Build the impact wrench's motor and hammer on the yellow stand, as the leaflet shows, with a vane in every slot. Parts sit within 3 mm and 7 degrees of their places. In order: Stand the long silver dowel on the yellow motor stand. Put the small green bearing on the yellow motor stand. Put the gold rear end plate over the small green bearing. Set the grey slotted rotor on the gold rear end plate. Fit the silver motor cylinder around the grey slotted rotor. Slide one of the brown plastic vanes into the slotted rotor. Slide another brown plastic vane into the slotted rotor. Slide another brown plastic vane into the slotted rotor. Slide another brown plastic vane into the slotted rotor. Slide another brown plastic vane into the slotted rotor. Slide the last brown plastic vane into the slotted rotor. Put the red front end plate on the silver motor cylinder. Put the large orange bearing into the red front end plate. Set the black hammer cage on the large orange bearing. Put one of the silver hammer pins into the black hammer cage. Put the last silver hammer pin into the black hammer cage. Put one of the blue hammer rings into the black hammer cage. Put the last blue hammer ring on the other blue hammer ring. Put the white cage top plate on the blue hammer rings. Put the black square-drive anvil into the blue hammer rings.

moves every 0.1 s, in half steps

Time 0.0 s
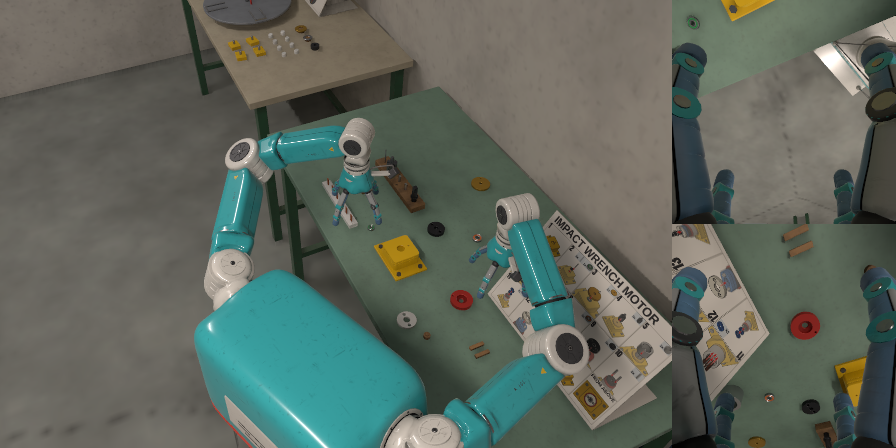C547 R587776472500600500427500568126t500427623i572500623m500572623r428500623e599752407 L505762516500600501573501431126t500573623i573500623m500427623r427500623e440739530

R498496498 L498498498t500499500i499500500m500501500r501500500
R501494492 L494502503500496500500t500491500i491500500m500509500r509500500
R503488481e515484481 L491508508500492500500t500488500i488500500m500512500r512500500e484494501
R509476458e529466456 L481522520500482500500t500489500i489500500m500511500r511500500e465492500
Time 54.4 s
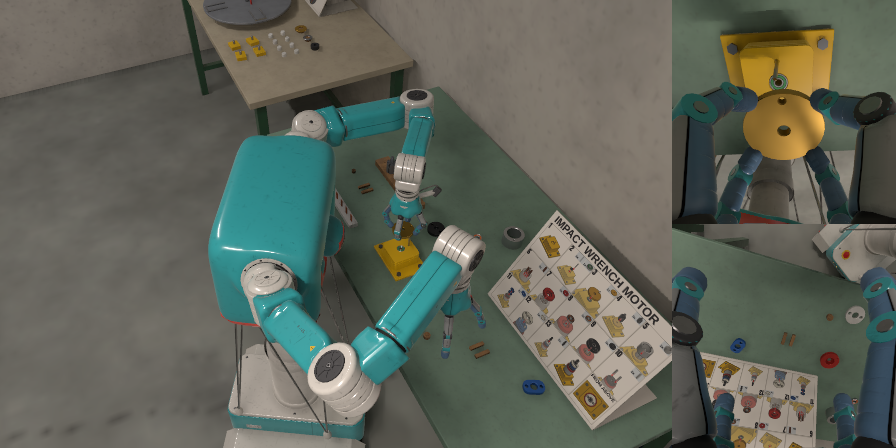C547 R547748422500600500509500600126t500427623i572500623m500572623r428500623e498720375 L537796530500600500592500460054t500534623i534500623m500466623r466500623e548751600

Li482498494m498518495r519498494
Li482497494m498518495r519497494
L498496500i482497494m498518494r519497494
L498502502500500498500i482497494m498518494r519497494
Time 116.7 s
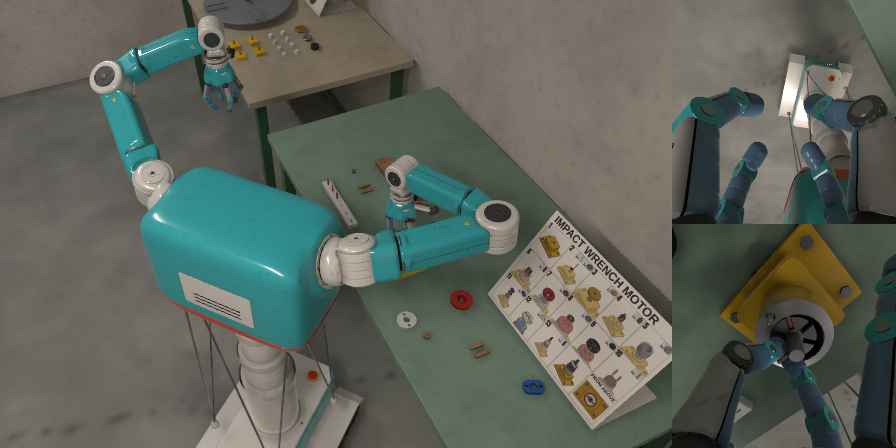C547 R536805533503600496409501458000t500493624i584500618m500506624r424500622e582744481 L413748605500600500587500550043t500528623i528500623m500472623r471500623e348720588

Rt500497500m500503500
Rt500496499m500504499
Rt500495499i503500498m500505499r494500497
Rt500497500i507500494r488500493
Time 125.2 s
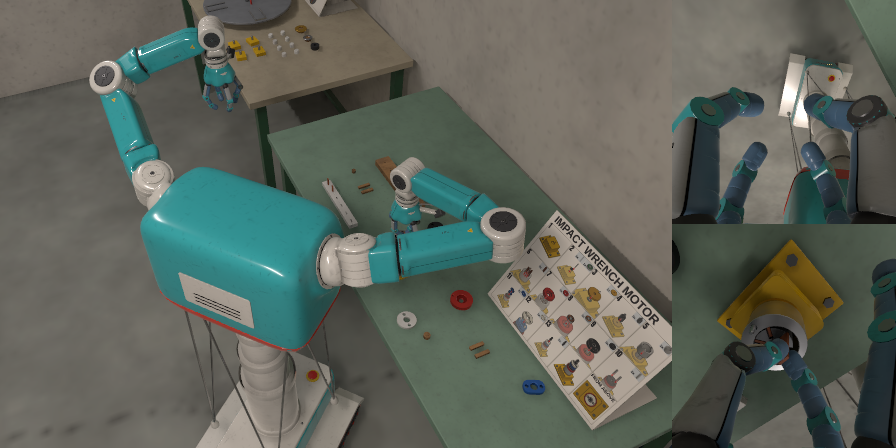C547 R538801528503600500410503457000t500495623i579500621m500506623r424500622e583741472 L413748605500600500587500550043t500528623i528500623m500472623r471500623e348720588

R498504498
R500510498
R500514500e500502502
R500514500502500500500
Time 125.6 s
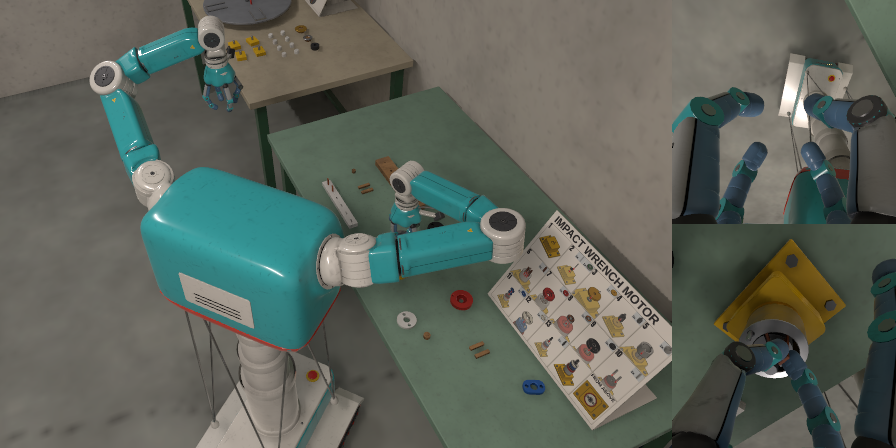C547 R538804528503600500410503457000t500495623i579500621m500506623r425500622e583742473 L413748605500600500587500550043t500528623i528500623m500472623r471500623e348720588

R500510500
R500504498
hold
hold
Rt500507496m500491495
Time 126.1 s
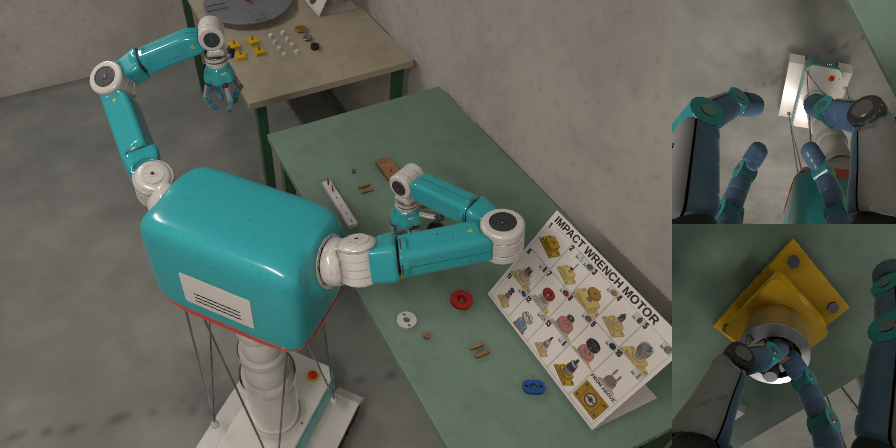C547 R538806528503600501410503457000t500495623i579500621m500506623r425500622e583742473 L413748605500600500587500550043t500528623i528500623m500472623r471500623e348720588

Rt500502499m500497499
Rt500499500m500501500
Rt500498500m500502500
Rt500497499m500503499
Rt500496500m500504500
hold
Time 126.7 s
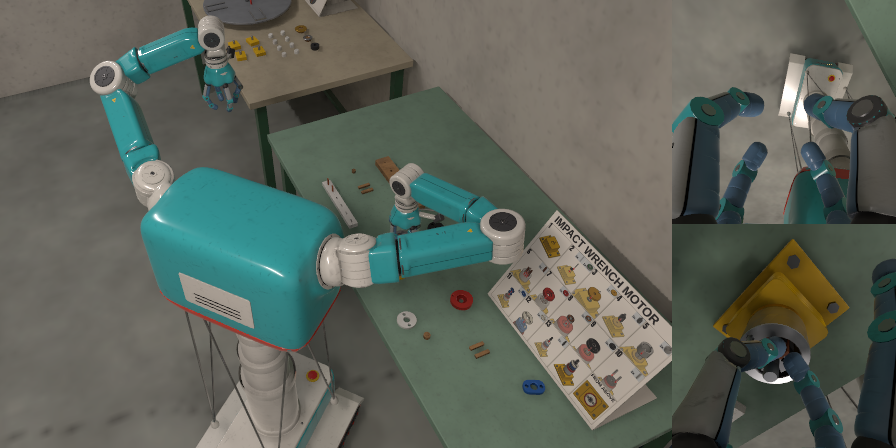C547 R538805528503600501410503457003t500492623i579500621m500509623r425500622e583742473 L413748605500600500587500550043t500528623i528500623m500472623r471500623e348720588

Rt500497500i508500495r490500495
Rt500498500i510500494r488500494
Ri510500493r488500493
R500494500t500499500i509500494r489500492
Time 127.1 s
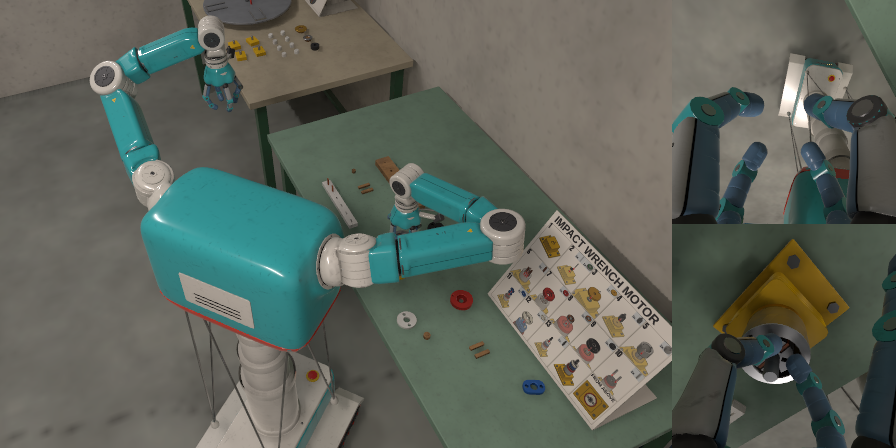C547 R538805528503600501410503457010t500489623i588500615m500512623r414500617e583742473 L413748605500600500587500550043t500528623i528500623m500472623r471500623e348720588

R500486500i507500494r491500493
R498472500i508500493r492500494
R496456501
R493444507
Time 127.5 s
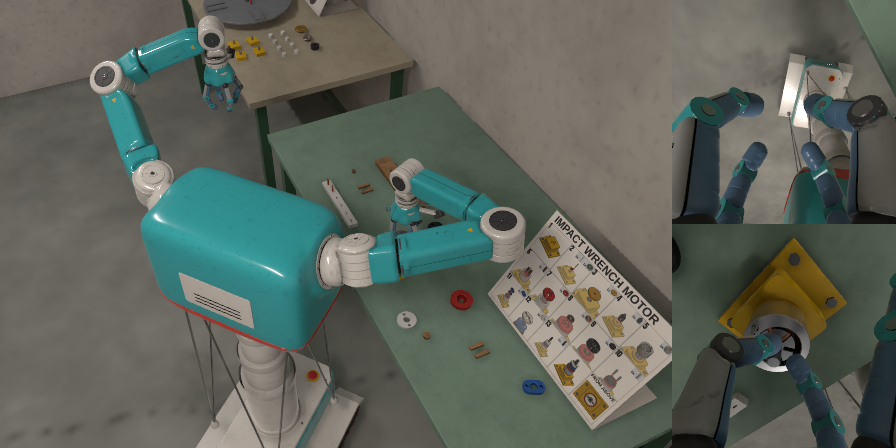C547 R538800528503600501410503457010t500488623i593500612m500512623r404500609e583740472 L413748605500600500587500550043t500528623i528500623m500472623r471500623e348720588

R481452521i502500498
R472468537i502500498
R464488551
R456502560i502500498
